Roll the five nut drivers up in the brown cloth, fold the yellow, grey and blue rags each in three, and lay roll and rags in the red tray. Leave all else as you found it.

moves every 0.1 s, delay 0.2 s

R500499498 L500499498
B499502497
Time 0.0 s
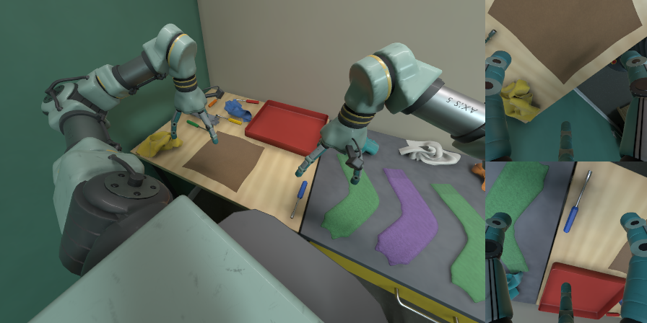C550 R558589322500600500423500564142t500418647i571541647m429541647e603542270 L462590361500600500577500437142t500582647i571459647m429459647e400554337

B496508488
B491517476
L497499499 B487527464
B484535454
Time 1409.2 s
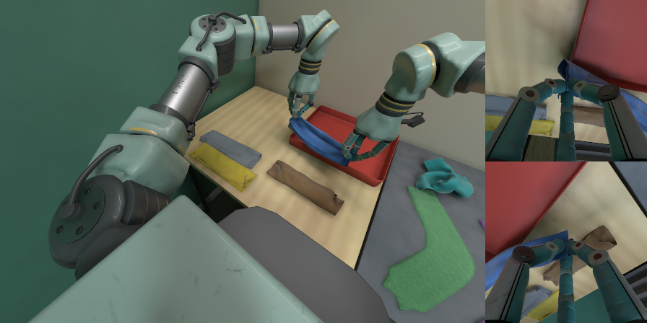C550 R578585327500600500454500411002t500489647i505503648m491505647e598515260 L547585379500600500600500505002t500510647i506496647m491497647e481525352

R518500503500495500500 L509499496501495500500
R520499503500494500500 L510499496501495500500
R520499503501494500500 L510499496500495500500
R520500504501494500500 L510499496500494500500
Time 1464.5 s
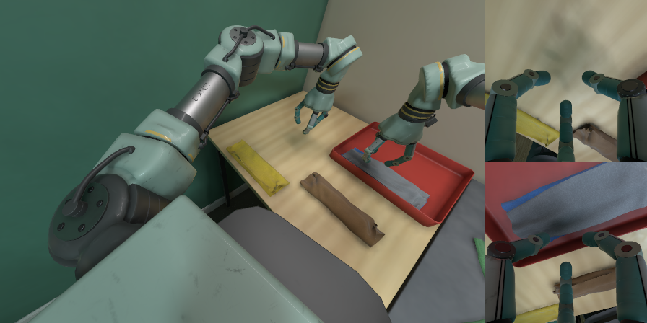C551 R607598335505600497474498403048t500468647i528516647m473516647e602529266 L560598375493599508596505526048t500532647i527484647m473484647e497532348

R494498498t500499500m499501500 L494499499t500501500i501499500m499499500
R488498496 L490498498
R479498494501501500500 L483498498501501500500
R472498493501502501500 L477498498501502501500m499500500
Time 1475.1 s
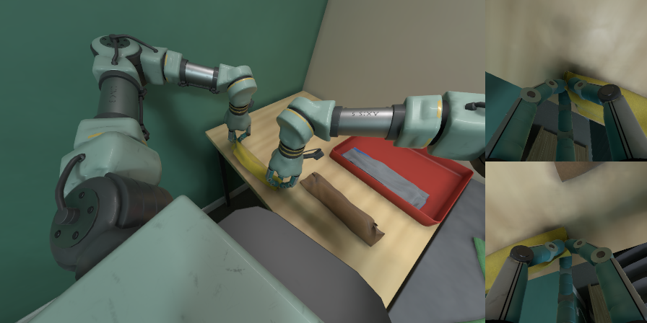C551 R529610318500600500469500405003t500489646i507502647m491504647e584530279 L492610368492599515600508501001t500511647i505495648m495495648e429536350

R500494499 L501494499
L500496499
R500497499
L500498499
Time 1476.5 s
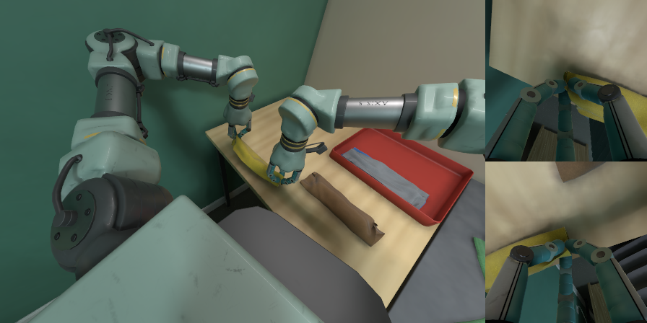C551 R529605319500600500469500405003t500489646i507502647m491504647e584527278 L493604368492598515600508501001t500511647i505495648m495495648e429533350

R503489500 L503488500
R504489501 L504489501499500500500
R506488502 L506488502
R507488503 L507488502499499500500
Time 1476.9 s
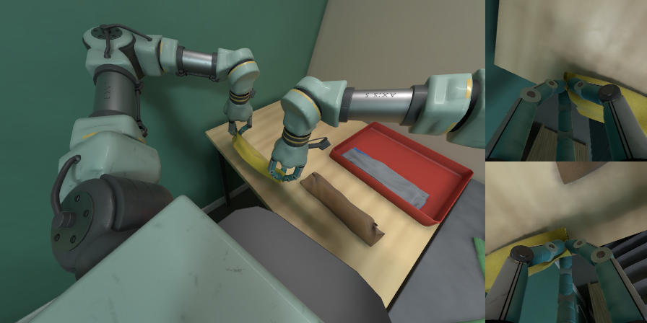C551 R530601319500600500469500405003t500489646i507502647m491504647e584524277 L493600369492599515600508501001t500511647i505495648m495495648e429532349

R509488503 L508488503499499500500
R509489504 L509488503499499499500
R510489505 L510488504499499499500
R510488505 L510488503499499499500
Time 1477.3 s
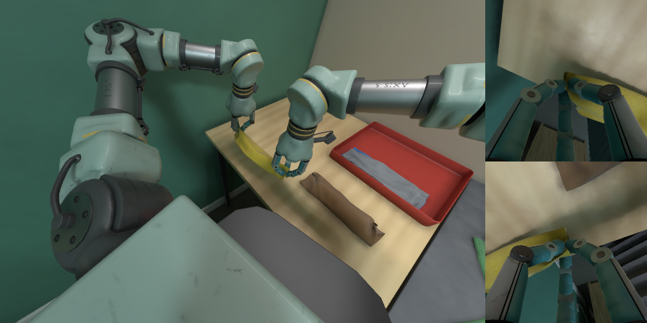C551 R533597321500600500469500405003t500489646i507502647m491504647e584522276 L496597370492599513600508501001t500511647i505495648m495495648e432530350

R510488504 L510489504499499499500
R510488504 L509489504499499499500e511492501
R510489504 L509489504499499499500
R510489504 L509488504499499499500
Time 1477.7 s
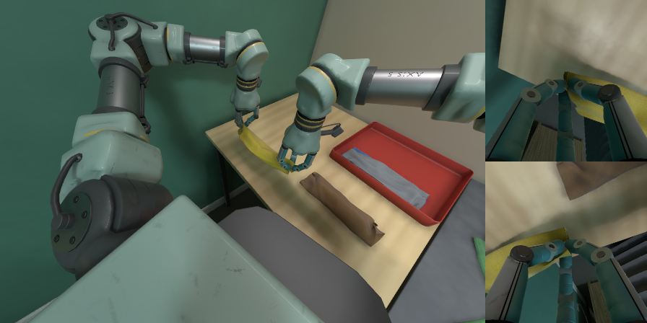C551 R536593323500600500469500405003t500489646i507502647m491504647e585520274 L499593372493599512600507503001t500511647i505495648m495495648e435528350

R510490504 L509489503
R508491504 L508490503499499500500
R507492503 L507492502
R506493502 L505493502499499500500
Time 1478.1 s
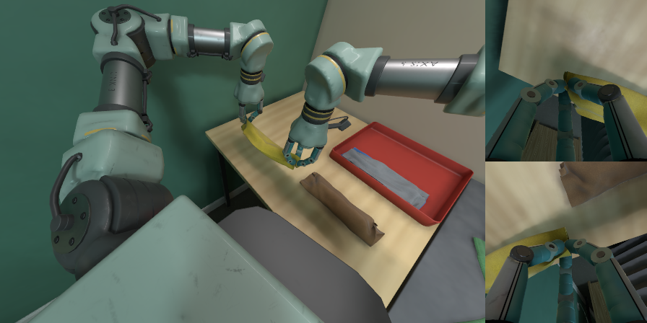C551 R539590325500600500469500405003t500489646i507502647m491504647e586518273 L503590374494599510600506504001t500511647i505495648m495495648e438525350

R505494501 L504494501
R503495500 L503495500
L502496499500500499500
R501498499
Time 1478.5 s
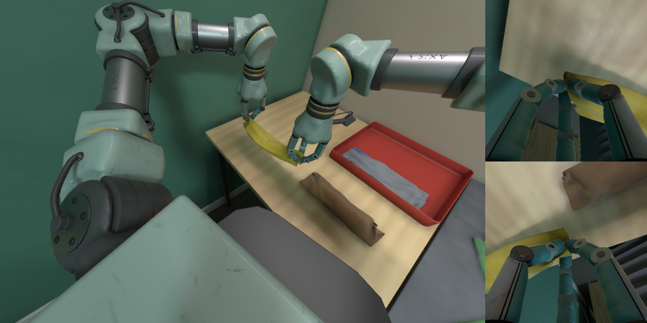C551 R541588326500600500469500405003t500489646i507502647m491504647e586517273 L504588375494599509600506504001t500511647i505495648m495495648e440524351

hold
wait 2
B500500499
B500500490
B500500473
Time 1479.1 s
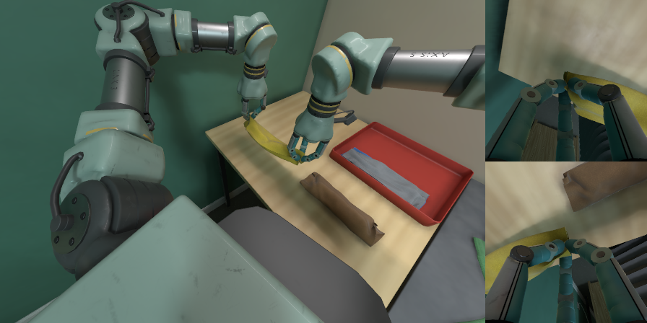C551 R542588327500600500469500405003t500489646i507502647m491504647e586517273 L505587375495599509600505504001t500511647i505495648m495495648e440524351

B500500455
L502498498500500501500 B500500442
B500500438
Rm518490488 B500500441
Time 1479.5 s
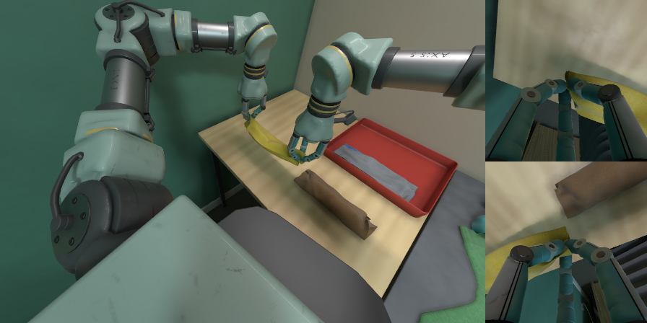C551 R544588326500600500467500406003t500489646i507502647m491504647e588517271 L508588375495599509600505503001t500511647i505495648m495495648e443524352

B500500453
B500500470
hold
hold
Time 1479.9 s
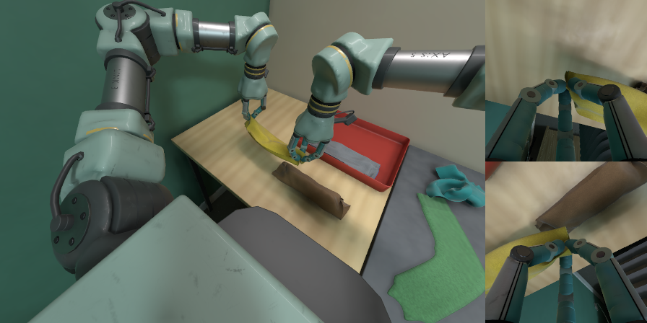C550 R541584325500600500466500406002t500489646i507502647m491505647e583513270 L505584375494599509600506501001t500511647i505495648m495495648e440520353

hold
hold
hold
R503499498 L503498498
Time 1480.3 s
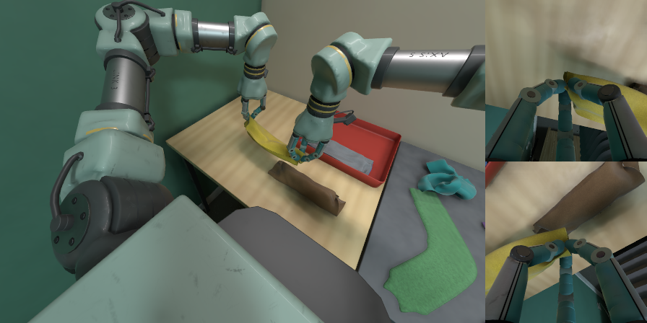C550 R539584326500600500467500406002t500489646i507502647m491505647e583513271 L503584375494599509600506503001t500511647i505495648m495495648e438520352

R505499499 L504498498
R508499500500499500500 L507499499500499500500
R511498500 L509499499
R514498500500499500500 L512499499501499500500
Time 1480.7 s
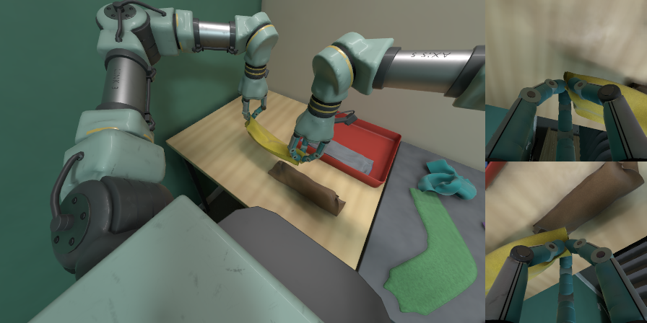C550 R540584326500600500467500406002t500489646i507502647m491505647e583514271 L504584375494599509600506503001t500511647i505495648m495495648e439520352

R517499500500498500500 L515498498501499500500
R520499500 L517498498501498500500
R522499501500498500500 L519498498
R524498501501498500500 L521498499501498501500
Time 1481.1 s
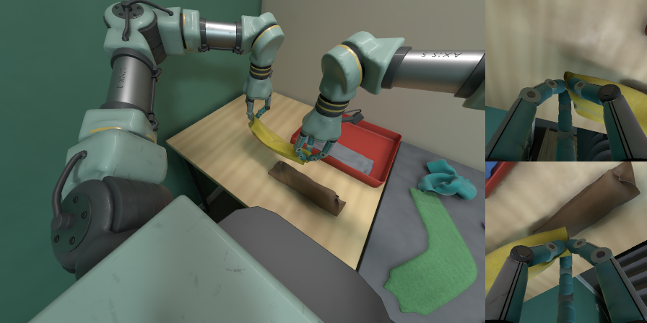C550 R545584326500600500468500405002t500489646i507502647m491505647e585514269 L508584375494599509600506504001t500511647i505495648m495495648e443520352

R526499501500497500500 L523498499501498501500
R527499501500497500500 L524498499501498500500
R528499501500497500500 L524499498501498500500
R527498502 L524499499501498500500
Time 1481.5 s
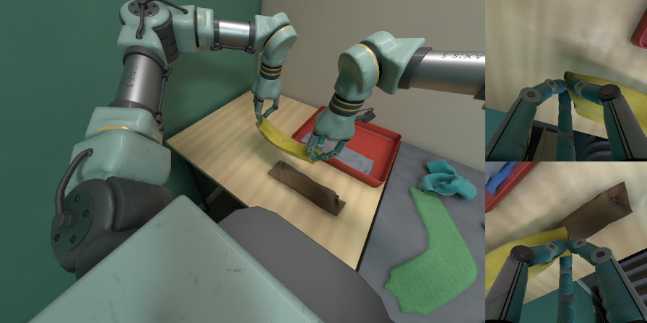C550 R553584327500600500471500404002t500489646i507502647m491505647e589514267 L515584375493599510600507507001t500511647i505495648m495495648e451519353

R527498502501498500500 L523498499501498500500
R527498502500497500500 L524498499501498500500
R527499501500497499500 L524498498501498500500
R527499501500497499500 L524499498501497500500
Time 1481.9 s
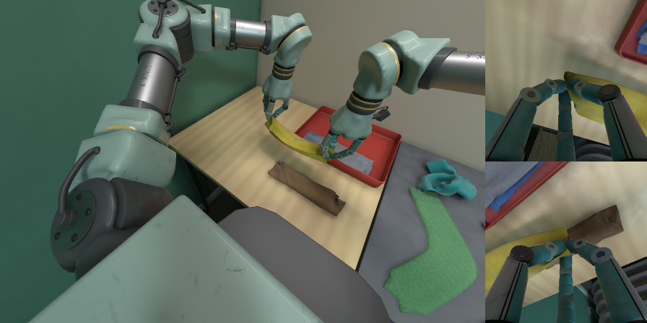C550 R563584328500600500474500403002t500489646i507502647m491505647e593515265 L524584375492599510599507509001t500511647i505495648m495495648e459519353

R528499501 L523498499
R527498501500498500500 L523498499501498500500
R527498501500497500500 L524498499501498501500
R527499502 L524499498501498501500
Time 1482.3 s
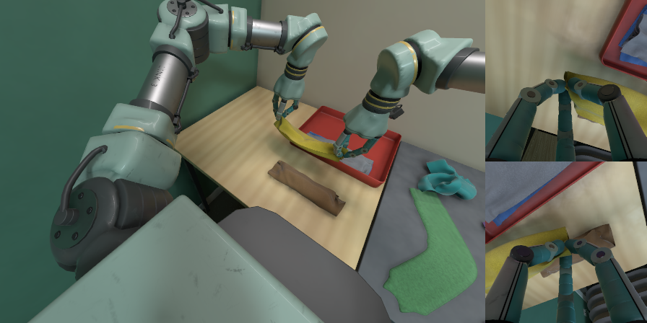C550 R572584329500600500478500403002t500489646i507502647m491504647e595515263 L532584375492599511599507512001t500511647i505495648m495495648e468519353

R528499502500497500500 L524499498501498500500
R528499501500497500500 L523499498501498500500
R527499501 L523499499501498500500
R526501501501498500500 L522500499501498501500
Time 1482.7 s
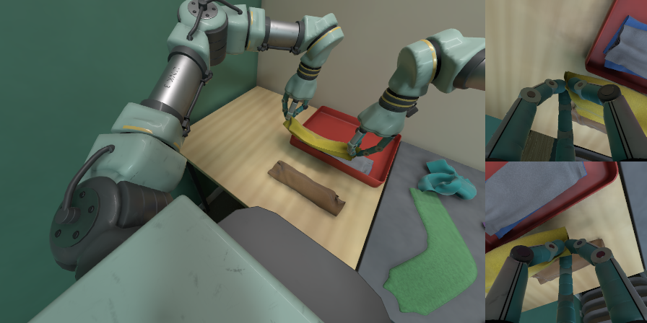C550 R582584331500600500481500402002t500489646i507502647m491504647e597517262 L541584375491599511599508515001t500511647i505495648m495495648e478519351

R525502502501498500500 L521501499502498501500
R525503502 L520503499502498501500
R524504502500498499500 L520504500
R523505502500498499500 L519505500502499501500
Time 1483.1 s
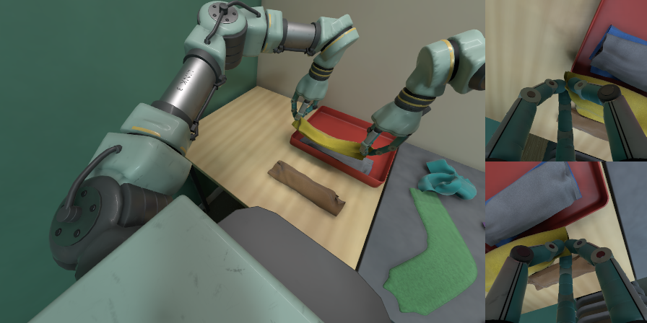C550 R592585331500600500484500401002t500489646i507502647m491504647e599518261 L549585375489599512598508517001t500511647i505495648m495495648e487520349

R522506503500497499500 L519505500502499501500
R521505503 L518505500502499501500
R520505502500498500500 L517505500501499501500
R518506501 L514506500501499501500
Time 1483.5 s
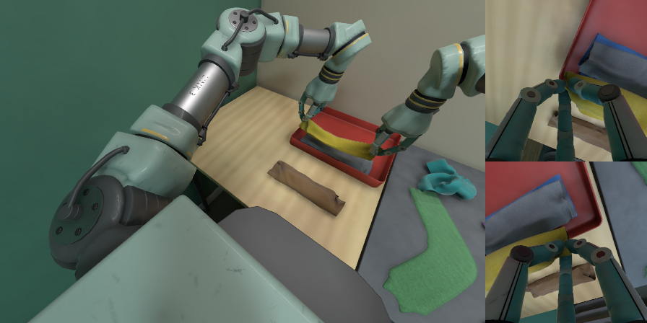C550 R601587333500600500486500401002t500489646i507502647m491504647e599521262 L556587376488598514598509519001t500511647i505495648m495495648e496522346

R515508501 L512506499
R511509500501499500500 L509508499502499500500
R508509500 L507509499
R505510499 L503511499
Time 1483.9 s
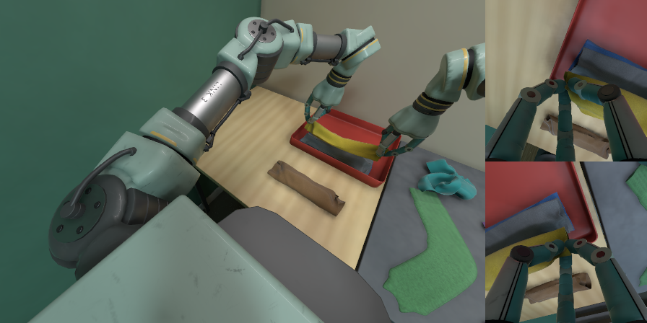C550 R608590334500600500488500401002t500489646i507502647m491504647e599525264 L562589376486598515597510520001t500511647i505495648m495495648e503525343

R502511499 L501511499
R500512499 L499511499
R499511498 L499510499
R499508498 L499508499
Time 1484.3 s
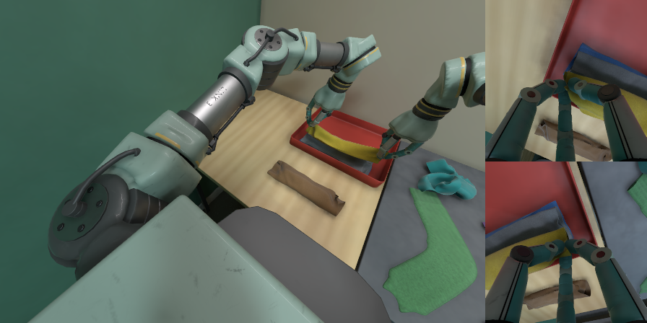C550 R610594335500600500489500401002t500489646i507502647m491504647e599528264 L564593376486598516597510521001t500511647i505495648m495495648e505528342

R499505498 L499506498
hold
hold
R499499498
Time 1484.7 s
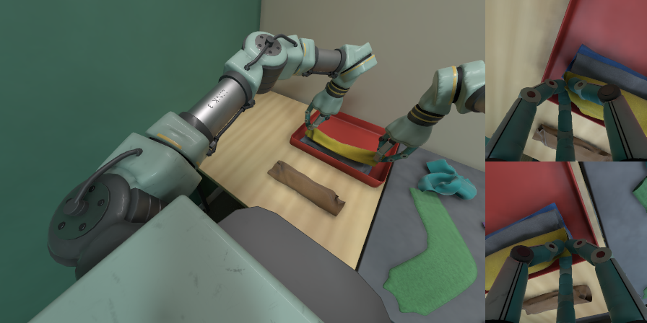C550 R610597335500600500489500401002t500489646i507502647m491504647e600530264 L564597376486598516597510521001t500511647i505495648m495495648e505530342

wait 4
R499499497
L498499498
hold
hold
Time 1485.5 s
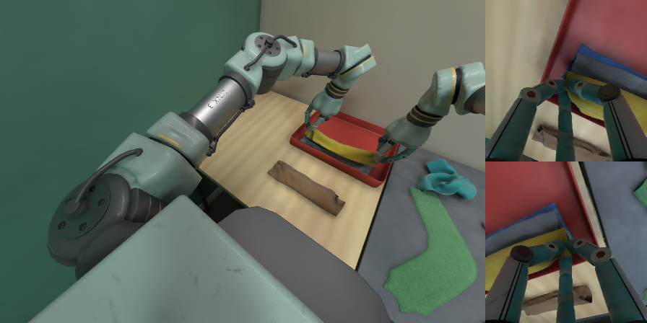C550 R610598334500600500489500401002t500489646i507502647m491504647e600530264 L564597376487598516597510521001t500511647i505495648m495495648e505530343

hold
R499500498 L499500499500500501500
R499502499 L500502499501500502500
R499505499 L500505499502500503500
R499506499 L500506498503500503500
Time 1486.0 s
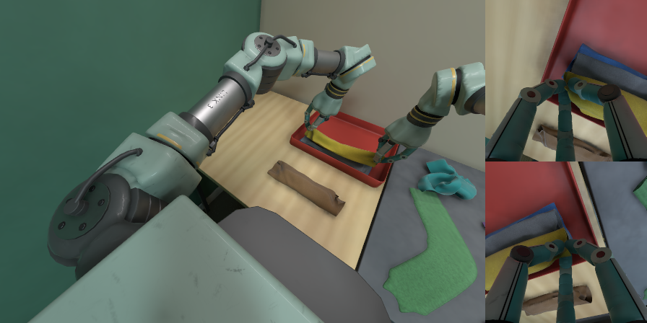C550 R610598334500600500489500401002t500489646i507502647m491504647e600530264 L564598376486598516597510521001t500511647i505495648m495495648e505530343

R499507499 L500507498504500503500
R499507499 L500506499504500502500
R499506499 L500506499503500502500
R500506499 L499506499503500503500
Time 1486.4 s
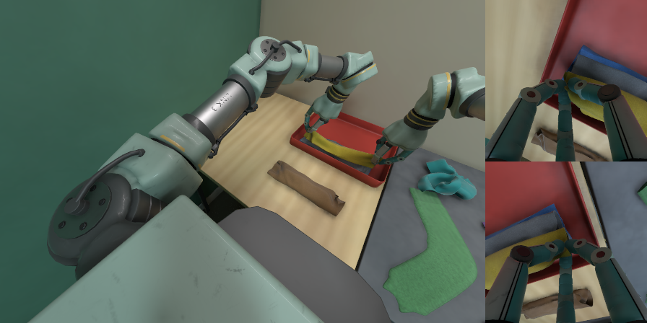C550 R610601335500600500489500401002t500489646i507502647m491504647e600532264 L564600376482596519597513521001t500511647i505495648m495495648e508532341

R499506500 L499506499503500503500
R500507499 L500506499503500503500
R499506499 L500506499503500502500
R499506499 L500507498503500503500
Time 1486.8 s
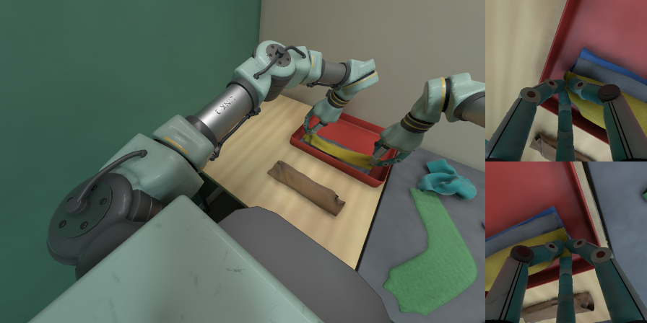C550 R610603335500600500489500401002t500489646i507502647m491504647e600534265 L564603377479595523596516522001t500511647i505495648m495495648e510533340

R499506500 L499507499503500503500
R499506500 L499507499503500503500
R500506499 L499506499503500502500
R499506499 L500506499504500502500
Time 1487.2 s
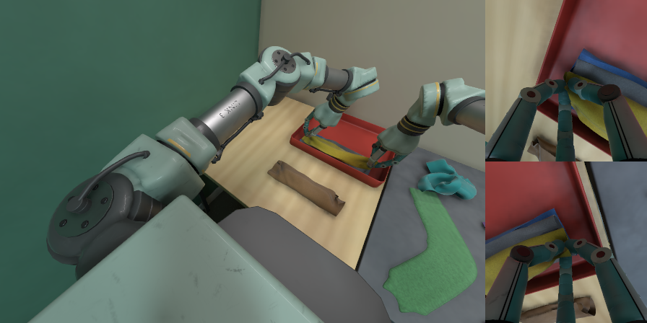C550 R610606336500600500489500401002t500489646i507502647m491504647e600536266 L564606377476593526596518523001t500511647i505495648m495495648e512535339

R499505499 L500505499503500502500
R499504499 L499504499502500502500
L499502499
hold
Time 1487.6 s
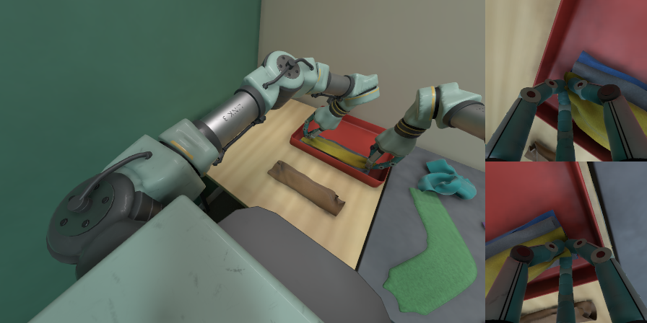C550 R610609336500600500489500401002t500489646i507502647m491505647e599537266 L565608377473592530595520523001t500511647i505495648m495495648e514537337

hold
L498500499
hold
R499500498
hold
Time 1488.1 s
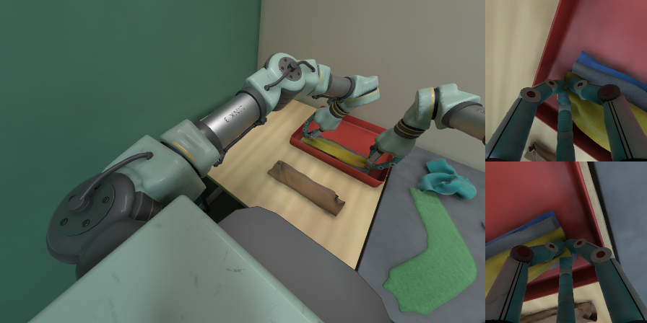C550 R611609336500600500489500401002t500489646i507502647m491505647e599538267 L565609377473591530595521524001t500511647i505495648m495495648e515538337

hold
Lm518512487
L498498500t500494496i492506493m508507493
L497498500t500512499i512495498m488495498
L496498501t500522500i524488499m476488499
Lt500526500i528485500m472486500
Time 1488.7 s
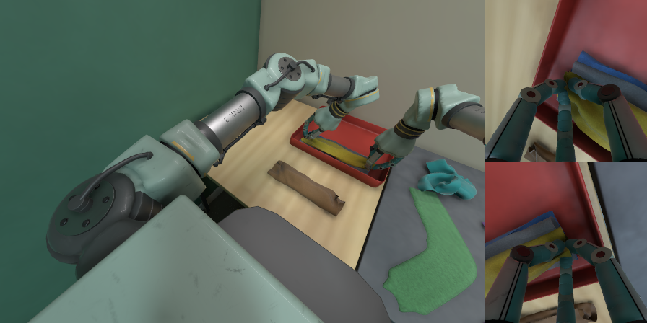C550 R611609336500600500489500401002t500489646i507502647m491505647e599538267 L565609377473591530595520523002t500512647i506495648m495495648e515538337

L497498501t500519500i520489501m479489501
Lt500508500i509495500m490495500
L497497501t500501500m497499500
Li503498501
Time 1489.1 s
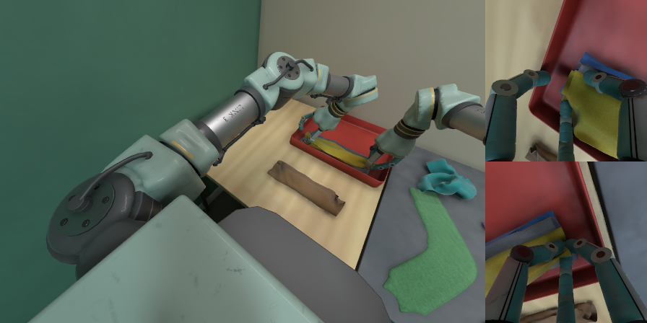C550 R611609336500600500489500401002t500489646i507502647m491505647e599538266 L564608378473591530595521524054t500536646i529483646m470483647e515537337

R499499499 L496498501
L496498501i504497501
Li505497501
L497498501
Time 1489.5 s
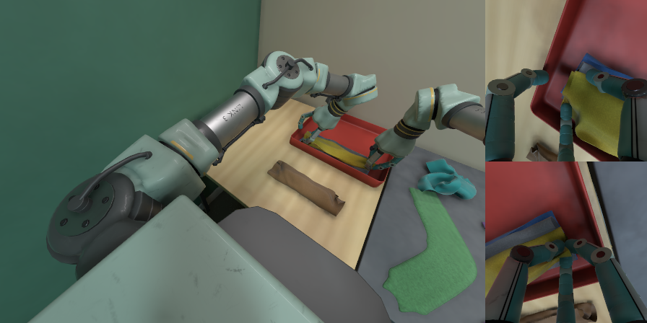C550 R611609336500600501489500401002t500489646i507502647m491505647e599538267 L564608378473591530595521523057t500538646i529483646m468482647e514537338

L497498501i505497501
Li505496501
Li506496502
Li500500501
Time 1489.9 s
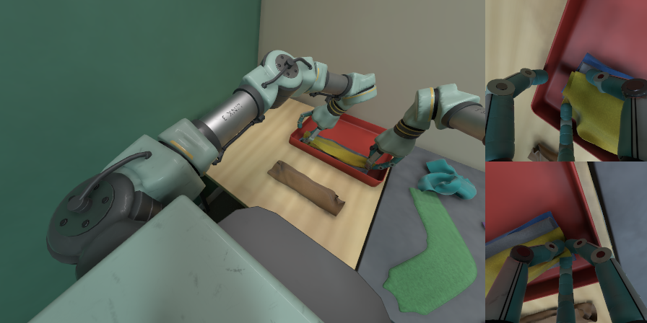C550 R611609336500600500489500401002t500489646i507502647m491505647e599538267 L563608379473591530595521523057t500538646i530483646m467482647e514537338

Li498502500
Lt500497499i495503498m504502499
Lt500493499i491505497m509505498
Lt500494499i493504498m508504498
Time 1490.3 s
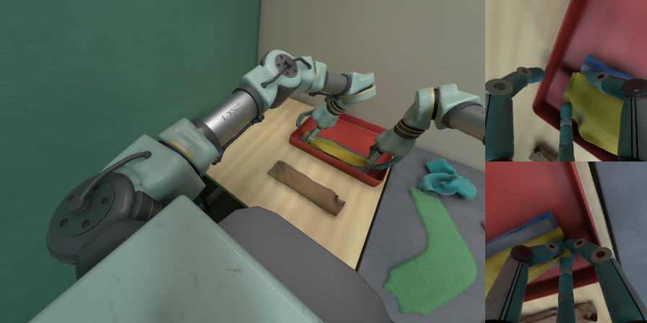C550 R611609336500600500489500401002t500489646i507502647m491505647e599538267 L563608379473591530595521524060t500538646i534480648m467482647e514537338

Li496502499m505502499
Li498501500
Lm500500501
Lt500500501i501500501m499500501
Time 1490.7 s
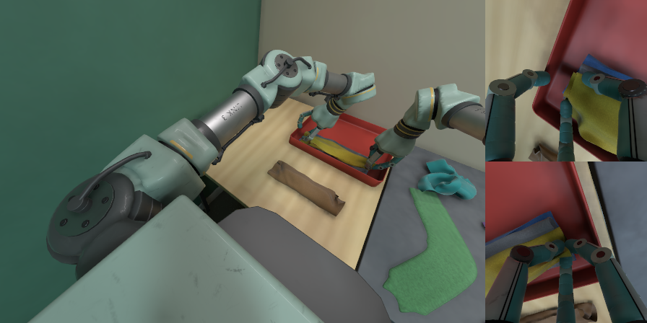C550 R611609336500600500489500401002t500489646i507502647m491505647e599538267 L563608379473591530595521524045t500531645i527484645m475486645e514537338

Lm498499501
Li501499501
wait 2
L499496498
R499500498 L498493498499500499500t500496499i496502499m504503499
L498490499498500498500t500493498i492505497m509505497
L498489499498500497500t500493498i491506497m510506497
L498488499497500497500t500503501i502499501m496498501
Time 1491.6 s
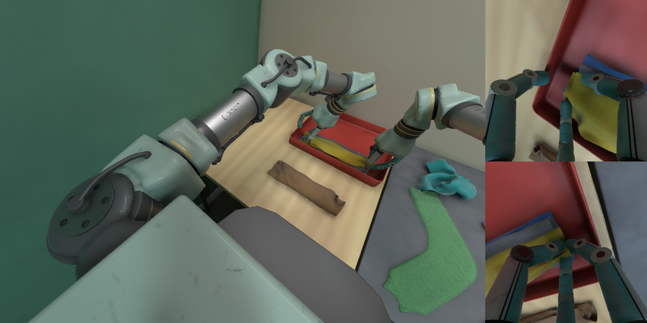C550 R611609336500600500489500401002t500489646i507502647m491505647e599538266 L563607379473592530595520523046t500531646i527484646m474485646e513536338

R499499499499500499500 L497488499496500497500m493496503
R499499499497500496500 L495487498494501495500
R498499499494500492500 L492486497492502493500
R497498500493499490500 L490484497490503491500
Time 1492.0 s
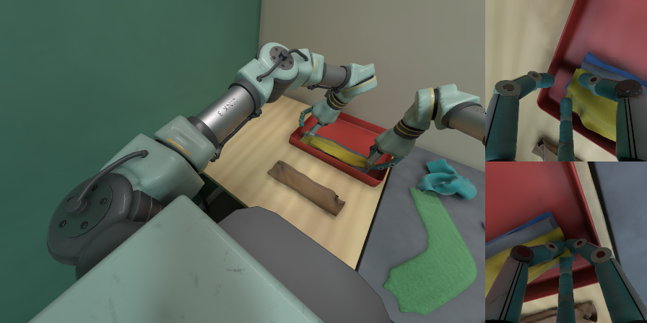C550 R611609336500600500489500401002t500489646i507502647m491505647e599538267 L563603379476593526596518523040t500529646i524486646m477487645e511534340

R497498500492499489500 L489484497488503490500
R497499499492500489500 L489485496487503489500
R497500499492500489500 L489485496488503490500
R497500499492500489500 L491486496489502491500
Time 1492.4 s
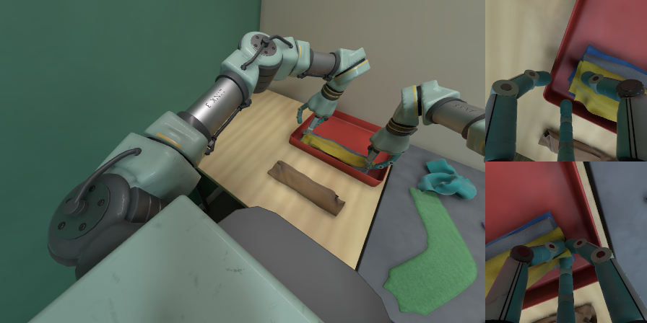C550 R611609336510599492489494401002t500489646i507502647m491505647e593538272 L560598378486598516598511518045t500531646i526485646m474485647e502530345

R498499499492500489500 L493488497491502493500
R498499498492500489500 L495493497
R498499497493500489500
hold
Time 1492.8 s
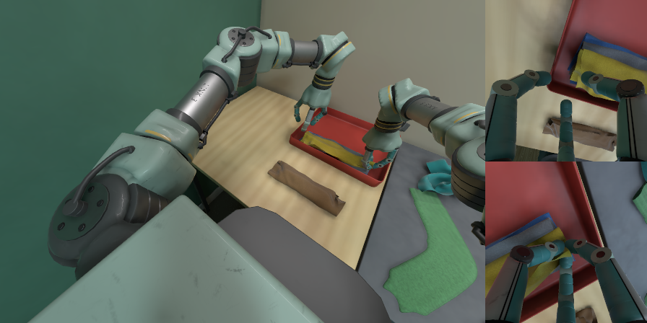C550 R611609337523596482488485402002t500489646i507502647m491505647e582541278 L557594377498600502599502514045t500531646i527485646m474485647e493529349

R498499496498500496500 L500498498500500500500
R499499495
hold
L500499499
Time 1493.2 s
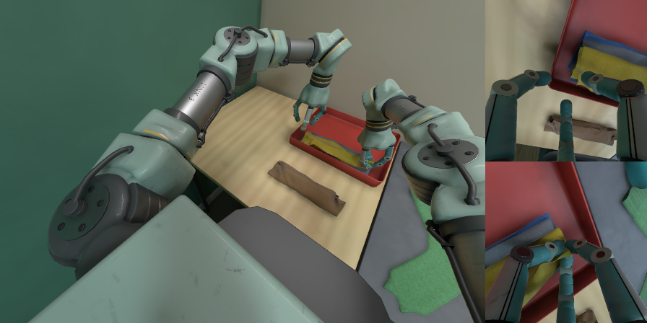C550 R611609337532592476486480403002t500489646i507502647m492505647e574546282 L557593377499600500599501514045t500531646i527485646m474485647e492529349

hold
hold
hold
hold
hold
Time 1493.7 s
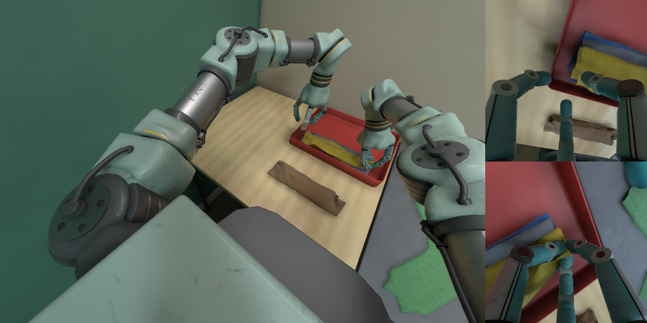C550 R610609337533591476486480403002t500489646i507502647m492505647e573547283 L557593377499600500599501513045t500531646i527485646m474485647e492529349

L500499497
hold
hold
L500498499
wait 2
Rt500509495i484493489m514492490
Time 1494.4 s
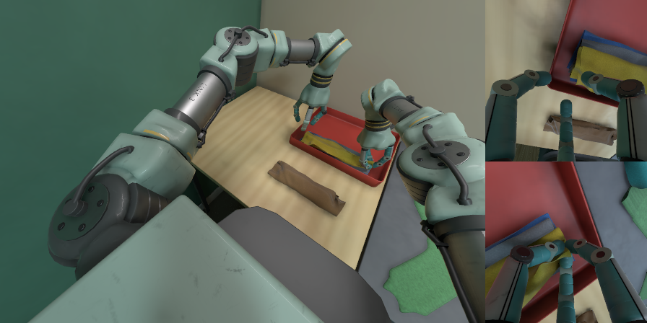C550 R610609337533591476486480403002t500489646i507502647m492505647e573547283 L557594377499600500599501513045t500531646i527485646m474485647e492529349

Rt500496499i500502497m500500497
R499500495t500480501i518512500m483510500
Rt500475501i524516500m478513500
Rt500476501i524515501m476514501
Rt500483500i513508500m486508500
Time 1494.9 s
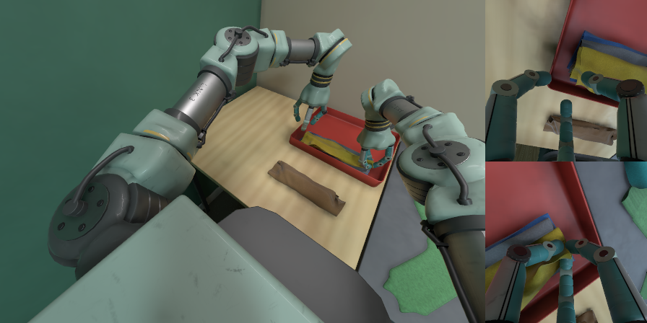C550 R610609337533591476486480403009t500484645i509504646m489506645e573547283 L557593377499600500599501513045t500531646i527485646m474485647e492529349

Rt500488500m495503500
hold
Rt500495501m501499500
Rt500498501 L500499498
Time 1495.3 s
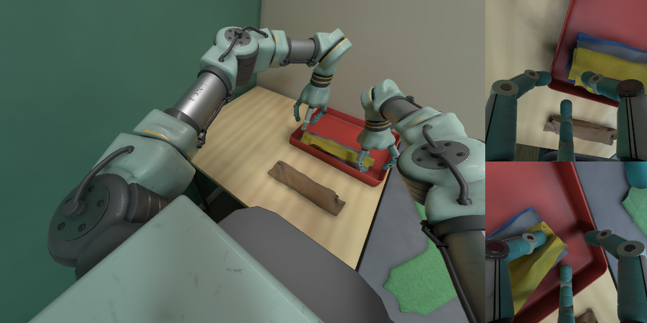C550 R611609337533591476486480403058t500461646i531518647m468519646e573547283 L557593377499600500599501513045t500531646i527485646m474485647e492529349

hold
R500499494t500500501
Rt500500501
Rt500501501
R500499494t500501501
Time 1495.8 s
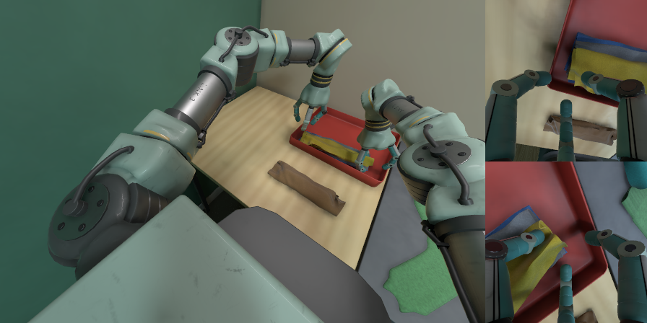C550 R611609337533591476486480403059t500460646i531518647m468518646e573547283 L557593377499600500599501513045t500531646i527485646m474485647e492529349

R501499493t500502501
Rt500502501
R501499493e502507499 Le505503499
R500499494t500501500e501508500
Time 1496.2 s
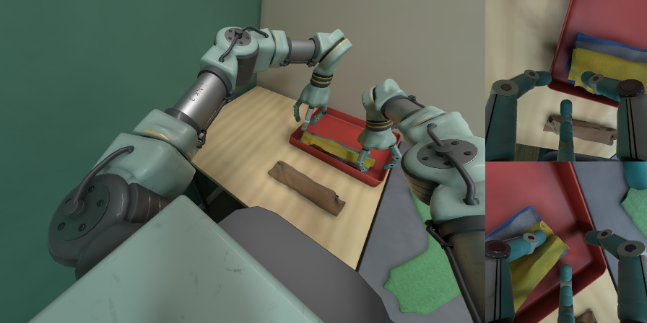C550 R611608337533591476486480403057t500462647i531518647m468518646e574546282 L557594377499600500599501513045t500531646i527485646m474485647e492529349

R500499494t500501500e502507500
R501498493
hold
hold
